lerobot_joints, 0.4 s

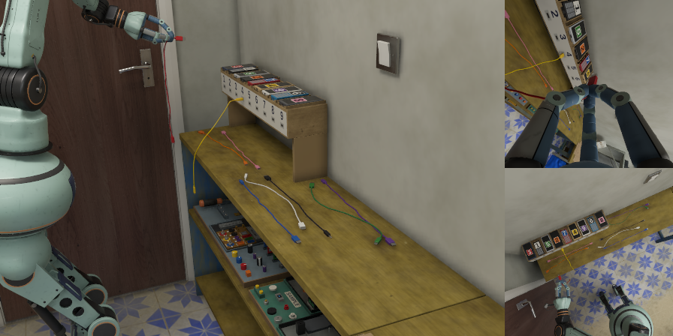R joints -50 12 113 92 -63 -21, 481 249 1168, 86 -30 -41, 14 -65 75, 0, tips 0 -7 148, 5 3 147, -6 4 147. Torso joints 277. Base. Camera -79 -1633 1460, 38 85 -37, 90 -43 -5
{"j1.pos": -50.4, "j2.pos": 12.3, "j3.pos": 113.1, "j4.pos": 92.5, "j5.pos": -63.1, "j6.pos": -21.4, "grip.pos": 0, "thumb_x.pos": 0.0, "thumb_y.pos": -6.7, "thumb_z.pos": 148.0, "index_x.pos": 4.9, "index_y.pos": 3.0, "index_z.pos": 147.3, "middle_x.pos": -6.1, "middle_y.pos": 4.3, "middle_z.pos": 147.5, "t1.pos": 276.8, "forward.pos": 0.0, "left.pos": 0.0, "turn_left.pos": 0.0}

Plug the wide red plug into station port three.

{"j1.pos": -49.6, "j2.pos": 21.3, "j3.pos": 113.7, "j4.pos": 84.0, "j5.pos": -64.4, "j6.pos": -8.8, "grip.pos": 0, "thumb_x.pos": 0.0, "thumb_y.pos": 2.7, "thumb_z.pos": 143.0, "index_x.pos": -5.2, "index_y.pos": -2.8, "index_z.pos": 141.3, "middle_x.pos": 3.9, "middle_y.pos": -2.5, "middle_z.pos": 141.4, "t1.pos": 276.8, "forward.pos": 0.1, "left.pos": 0.0, "turn_left.pos": 0.0}
